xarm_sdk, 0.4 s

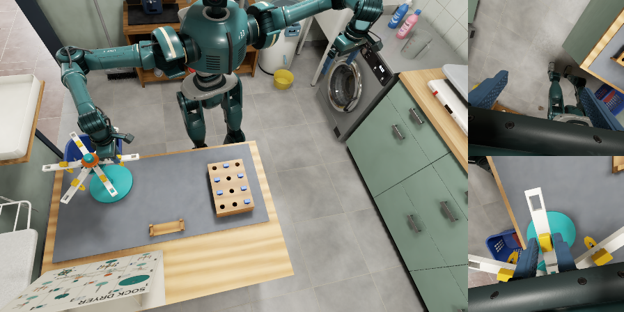R 279 -536 239, 0 1 -100, 95 -31 0, 25. L 414 301 463, 0 0 -100, 0 -100 0, 110. Base. Camera 847 -429 1070, -39 29 -87, 49 87 7
right.set_servo_cartesian([279.0, -535.9, 239.0, 179.9, -0.5, 71.8])
right.set_gripper_position(191)
left.set_servo_cartesian([414.5, 301.5, 462.6, -180.0, 0.0, 0.0])
left.set_gripper_position(850)
base.move(0.0, 0.0, 0.0)

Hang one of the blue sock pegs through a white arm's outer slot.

right.set_servo_cartesian([283.2, -529.9, 257.8, 179.9, -0.5, 71.9])
right.set_gripper_position(260)
